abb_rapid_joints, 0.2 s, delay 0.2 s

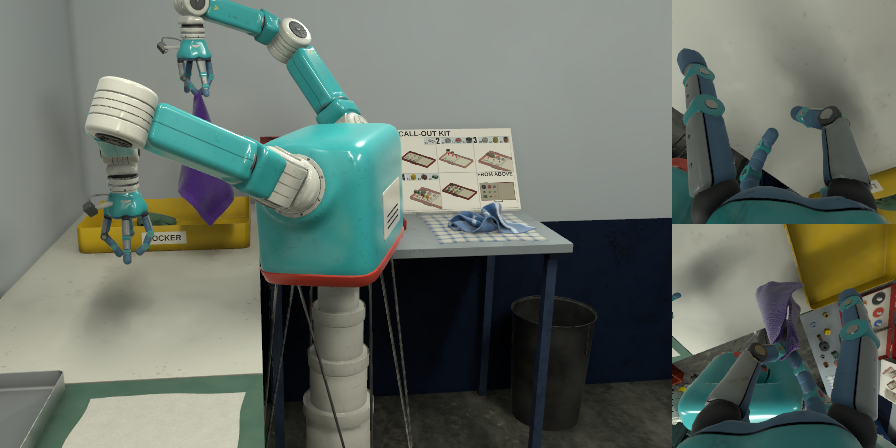R joints 141 51 -97 76 -42 105 9, 412 -147 445, -1 0 -100, -71 -70 1, 0, tips 0 -1 122, 76 0 122, 0 12 121, -76 0 122. L joints 117 78 -110 126 -71 69 91, 371 272 154, -1 -1 -100, 87 49 -1, 24, tips 0 19 123, 92 0 112, 0 -19 123, -95 0 109. Torso joints 379. Base. Camera -384 1455 573, 25 -93 -26, -97 -26 0
T_ROB_R: MoveAbsJ [140.9,51.4,-97.4,76.0,-42.4,104.9,9.0], vmax, fine, tool0;
T_ROB_R: g_MoveTo 0.0;
T_ROB_R: Set_thumb [0.0,-1.4,122.1];
T_ROB_R: Set_index [75.6,0.0,122.0];
T_ROB_R: Set_middle [0.0,11.6,121.2];
T_ROB_R: Set_ring [-75.6,0.0,121.6];
T_ROB_L: MoveAbsJ [117.3,78.0,-109.7,125.9,-70.7,69.5,90.6], vmax, fine, tool0;
T_ROB_L: g_MoveTo 24.3;
T_ROB_L: Set_thumb [0.0,19.2,123.1];
T_ROB_L: Set_index [92.1,0.0,112.2];
T_ROB_L: Set_middle [0.0,-18.5,122.8];
T_ROB_L: Set_ring [-95.3,0.0,109.4];
Set_torso [378.6];
Set_base [0.0,0.0,0.0];

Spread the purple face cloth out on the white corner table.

T_ROB_R: MoveAbsJ [145.2,44.8,-99.1,77.9,-36.5,99.6,27.1], vmax, fine, tool0;
T_ROB_R: Set_thumb [0.0,25.8,96.7];
T_ROB_R: Set_index [75.4,0.0,121.7];
T_ROB_R: Set_middle [0.0,-24.9,87.9];
T_ROB_R: Set_ring [-75.5,0.0,121.7];
T_ROB_L: MoveAbsJ [116.3,78.5,-109.9,123.1,-70.6,70.0,87.2], vmax, fine, tool0;
T_ROB_L: g_MoveTo 24.2;
T_ROB_L: Set_thumb [0.0,19.3,123.1];
T_ROB_L: Set_index [96.0,0.0,108.2];
T_ROB_L: Set_middle [0.0,-18.9,122.9];
T_ROB_L: Set_ring [-96.6,0.0,108.2];
